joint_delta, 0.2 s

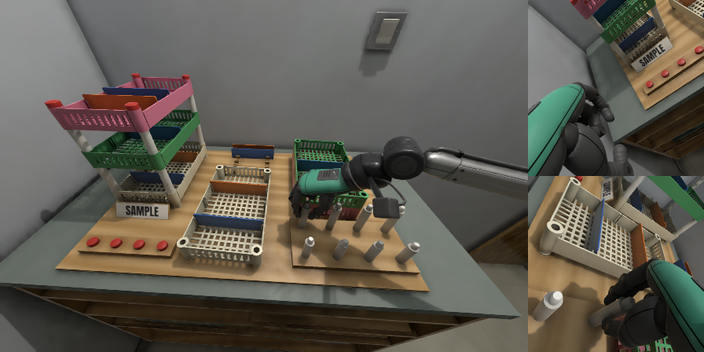R joints 92 78 -86 132 94 -48 -10, 403 -139 958, 5 8 -100, 48 87 9, 12, tips 15 32 125, 24 59 126, 6 59 126, -10 40 66, -21 39 60. L joints 120 134 -67 132 111 -92 -6, 227 445 1112, 0 0 -100, -99 15 0, 19, tips 17 -23 107, 17 -71 107, 7 -44 74, -10 -40 66, -21 -39 60. Torso joints 236. Base. Camera 148 -9 1297, 76 -9 -64, -10 -99 1

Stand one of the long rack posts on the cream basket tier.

R500500500500500500500488t503528488i497487494m499488493r500500497l501500497 L500500500500500500500501t500500500i500500500m500500501r500500500l500500500 B500500500
